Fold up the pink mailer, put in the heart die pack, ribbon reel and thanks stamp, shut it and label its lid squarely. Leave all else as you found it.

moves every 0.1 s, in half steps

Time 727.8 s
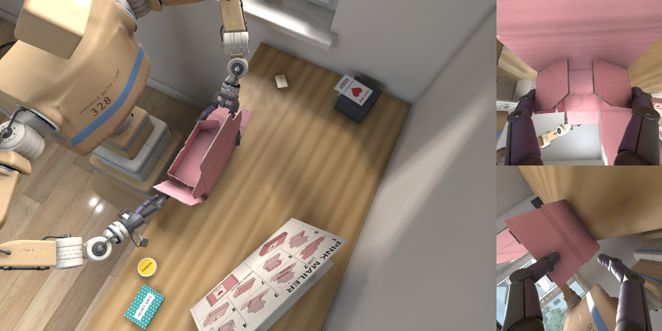C569 R433770328559536572440579510059t500462646i500537647e335719280 L472777387467566433589500455126t500585640i500428646e481710487

R572474504435474467500
R572474504434476473500 Lt500488505i500520505
R568474504433476477500t500499500
R558478504436480481500
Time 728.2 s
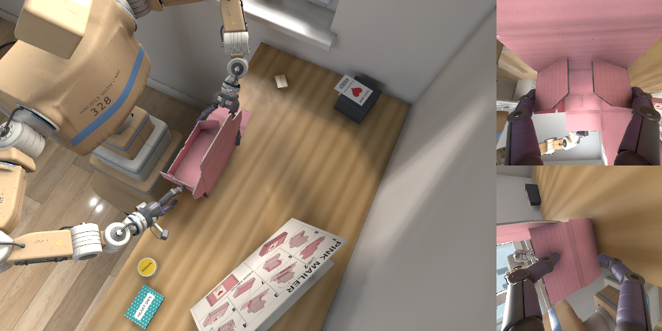C569 R447766328556555561459583463059t500462645i500538647e350711280 L472777387467566433589500455126t500585640i500428646e481710487

R552480509436484483500
R544488521445492485500
R535498537459506487500
R527510548472516489500t500500501i500499500
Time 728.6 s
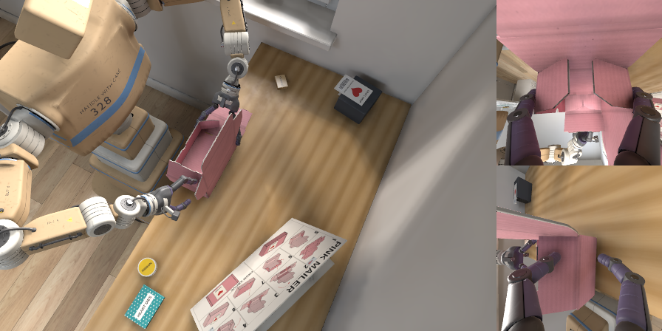C569 R456765332562568541468568435058t500463645i500538647e362703282 L472777388467566433590500456126t500585639i500428647e481710487

R521520549480516491500
R516526544481512495500t500501501i500498500e561486522
R513528538474508503500t500506499i500490498
R507522527473506507500t500512498i500482497
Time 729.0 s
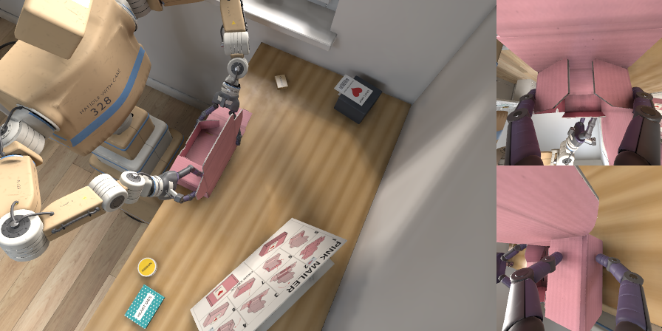C569 R459769339566570527465560428052t500465646i500534646e373699287 L472777388467566433590500456126t500585639i500428647e481710487

R502512514483504507500t500500501i500500501
Rt500496501i500505501
Ri500506501
Rt500497500
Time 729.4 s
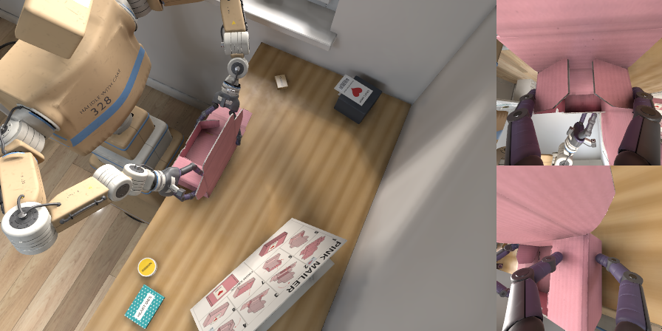C569 R460771340564574520463553424052t500465646i500534647e378697290 L472777388467566433590500456126t500585639i500428647e481710487

R496502503i500501500
R498504502494500503500t500501500i500498500
R501506504483500507500t500507499i500491498
R505508505471500511500
